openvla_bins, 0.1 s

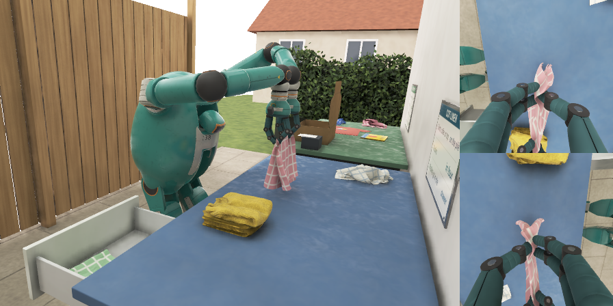R 171 -49 1159, -4 96 26, -89 -15 43, 0, tips 0 -13 145, 12 2 146, -12 2 147. L 231 -75 1267, -2 96 26, 89 14 -44, 0, tips 0 9 145, 12 -3 146, -12 -3 146. Base. Camera 1290, 4 -97 -26

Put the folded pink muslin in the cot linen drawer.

128 128 128 128 128 128 1 128 128 128 128 128 128 128 128 128 128 128 128 128 128 128 0 128 128 128 128 128 128 128 128 128 108 124 128
